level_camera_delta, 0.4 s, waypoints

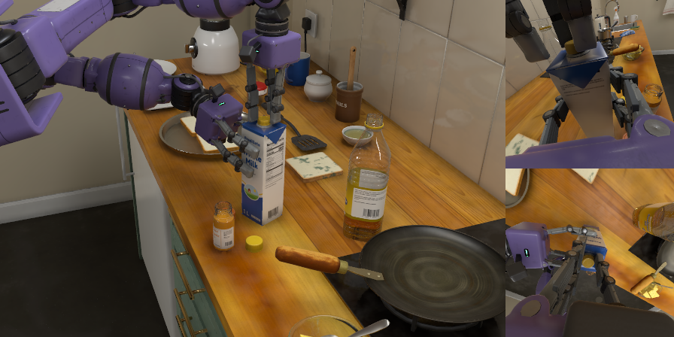R 35 514 1150, -1 100 0, 67 1 -74, 24. L 21 610 1145, 69 28 -67, -70 0 -72, 67. Camera 763, 0 49 87, 100 0 0

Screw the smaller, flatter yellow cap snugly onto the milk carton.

R500502500500501500476 L499500500500499500537
